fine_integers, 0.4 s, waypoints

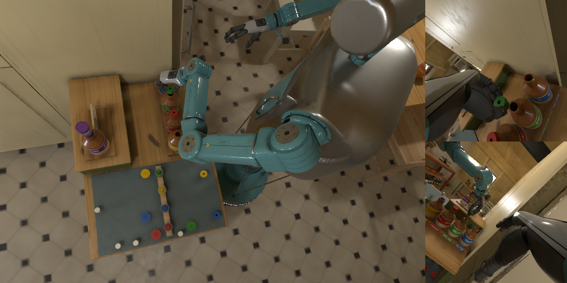R 354 -202 311, 33 34 -88, 62 63 48, 96, tips 15 -12 123, 21 106 124, 4 106 125. L 480 101 223, -1 0 -100, -92 -39 0, 22, tips 15 -27 124, 24 -63 125, 7 -65 125. Base. Camera 165 535 1194, 4 -33 -94, -83 -54 15
35431,-20179,31109,10930,26634,6777,9600,1502,-1208,12305,2121,10569,12423,406,10636,12531,47957,10072,22326,-26220,17303,114,2192,1533,-2707,12405,2422,-6317,12512,701,-6480,12530,0,0,0

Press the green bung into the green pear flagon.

35401,-20139,31130,10924,26634,6787,9600,1500,-1198,12308,2123,10560,12426,403,10630,12534,48218,9522,21476,-26346,17221,10,698,1804,-5383,11448,2188,-5011,12092,599,-5027,11935,3,-2,0
